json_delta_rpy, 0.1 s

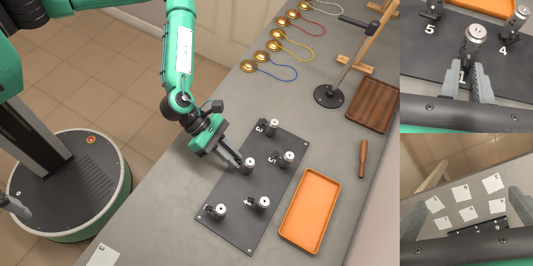R 551 -76 240, 0 0 -100, 0 100 0, 110. L 693 387 40, 84 15 -52, 24 -97 10, 17. Camera 845 105 694, -36 36 -86, 72 70 -1

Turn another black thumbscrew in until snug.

{"left": {"position": {"x": -0.2, "y": 0.7, "z": 0.0}, "rotation": {"roll": 10.3, "pitch": 2.7, "yaw": -6.1}}}
